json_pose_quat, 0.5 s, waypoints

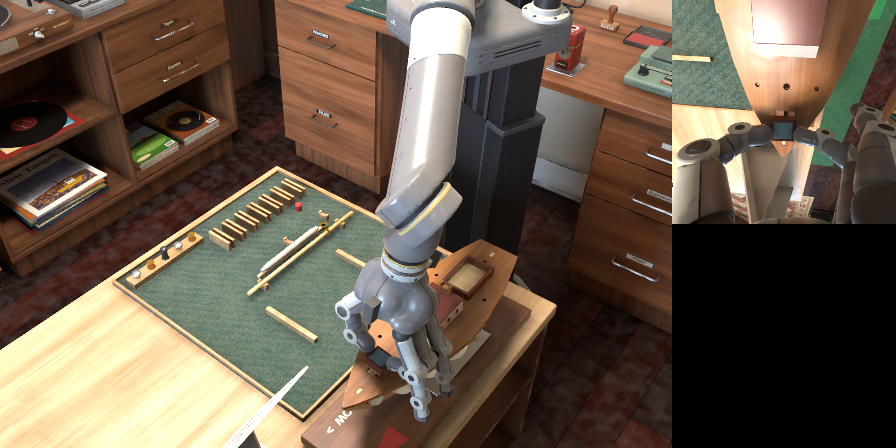R 542 584 988, 15 -4 -99, -37 92 -9, 26, tips 0 -27 158, 30 95 176, 0 22 160, -30 96 176. Base. Camera 888 1158 1806, -34 -69 -64, -89 46 -2
{"arm": {"position": [0.542, 0.584, 0.988], "rotation": [0.069, -0.193, 0.978, -0.034], "gripper": 0.026, "thumb": [0.000, -0.027, 0.158], "index": [0.030, 0.095, 0.176], "middle": [0.000, 0.022, 0.160], "ring": [-0.030, 0.096, 0.176]}, "base": [0.000, 0.000, 0.000]}

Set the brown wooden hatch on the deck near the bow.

{"arm": {"position": [0.539, 0.585, 0.978], "rotation": [0.070, -0.196, 0.977, -0.035], "gripper": 0.011, "thumb": [0.000, -0.021, 0.156], "index": [0.030, 0.095, 0.177], "middle": [0.000, 0.013, 0.156]}}
